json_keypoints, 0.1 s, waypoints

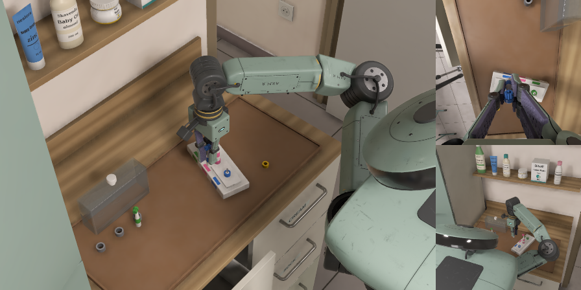R 630 -8 140, 0 0 -100, 99 -11 0, 10. Base. Camera -41 720 1260, 45 -51 -74, -75 -66 0
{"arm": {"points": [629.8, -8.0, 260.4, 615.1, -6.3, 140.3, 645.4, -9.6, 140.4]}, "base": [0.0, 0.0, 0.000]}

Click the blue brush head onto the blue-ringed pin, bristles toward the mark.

{"arm": {"points": [622.5, -28.6, 253.6, 613.0, -26.5, 133.6, 632.5, -31.3, 133.6]}, "base": [-0.1, 0.0, 0.000]}
